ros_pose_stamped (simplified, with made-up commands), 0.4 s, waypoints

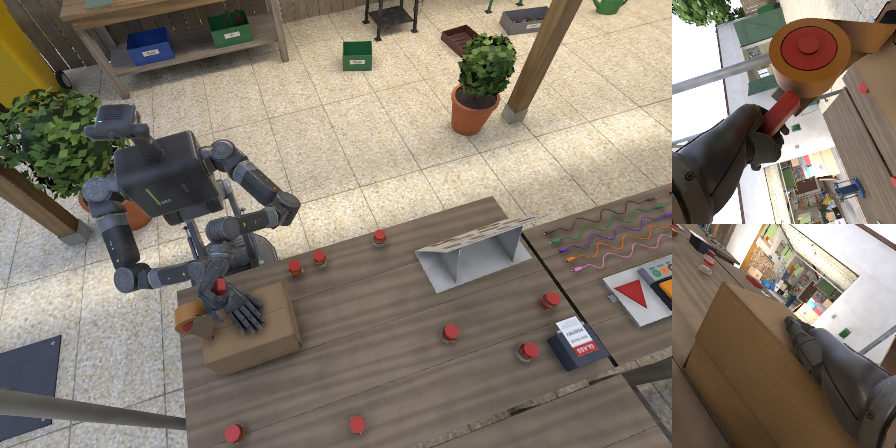R 590 148 136, 40 20 -89, 81 39 45, 29, tips 52 104 75, 26 143 97, 4 154 102, -18 145 97, -40 123 85. L 674 138 398, 88 28 -39, -33 94 -9, 0, tips 20 -72 91, 21 -75 126, 5 -30 81, -7 -29 71, -17 -26 78. Base. Camera 1065 341 1281, -52 15 -84, 35 94 -5
right_pose: {position: {x: 0.5899, y: 0.1477, z: 0.1361}, orientation: {x: 0.517, y: 0.825, z: 0.196, w: 0.120}}
right_gripper: {position: 0.0293}
right_thumb: {thumb_x: 0.0523, thumb_y: 0.1045, thumb_z: 0.0751}
right_index: {index_x: 0.0263, index_y: 0.1433, index_z: 0.0974}
right_middle: {middle_x: 0.0041, middle_y: 0.1542, middle_z: 0.1015}
right_ring: {ring_x: -0.0176, ring_y: 0.1446, ring_z: 0.0972}
right_little: {little_x: -0.0402, little_y: 0.1232, little_z: 0.0849}
left_pose: {position: {x: 0.6735, y: 0.1381, z: 0.3977}, orientation: {x: -0.165, y: 0.818, z: 0.058, w: 0.548}}
left_gripper: {position: 0.0000}
left_thumb: {thumb_x: 0.0203, thumb_y: -0.0717, thumb_z: 0.0909}
left_index: {index_x: 0.0210, index_y: -0.0750, index_z: 0.1265}
left_middle: {middle_x: 0.0051, middle_y: -0.0301, middle_z: 0.0814}
left_ring: {ring_x: -0.0067, ring_y: -0.0286, ring_z: 0.0708}
left_little: {little_x: -0.0165, little_y: -0.0258, little_z: 0.0781}
base: {forward: 0.0000, left: 0.0000, turn_left: 0.000}

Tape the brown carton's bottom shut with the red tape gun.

right_pose: {position: {x: 0.5899, y: 0.1461, z: 0.1259}, orientation: {x: 0.521, y: 0.828, z: 0.175, w: 0.109}}
right_gripper: {position: 0.0273}
right_thumb: {thumb_x: 0.0512, thumb_y: 0.1045, thumb_z: 0.0741}
right_index: {index_x: 0.0273, index_y: 0.1406, index_z: 0.0980}
right_middle: {middle_x: 0.0041, middle_y: 0.1531, middle_z: 0.0995}
right_ring: {ring_x: -0.0168, ring_y: 0.1424, ring_z: 0.0997}
right_little: {little_x: -0.0402, little_y: 0.1231, little_z: 0.0851}
left_pose: {position: {x: 0.6761, y: 0.1809, z: 0.3827}, orientation: {x: -0.189, y: 0.819, z: 0.022, w: 0.541}}
left_thumb: {thumb_x: 0.0202, thumb_y: -0.0837, thumb_z: 0.0745}
left_index: {index_x: 0.0207, index_y: -0.0619, index_z: 0.1249}
left_middle: {middle_x: 0.0053, middle_y: -0.0260, middle_z: 0.0762}
left_ring: {ring_x: -0.0074, ring_y: -0.0291, ring_z: 0.0701}
left_little: {little_x: -0.0152, little_y: -0.0261, little_z: 0.0769}
base: {forward: 0.0000, left: 0.0001, turn_left: 0.000}
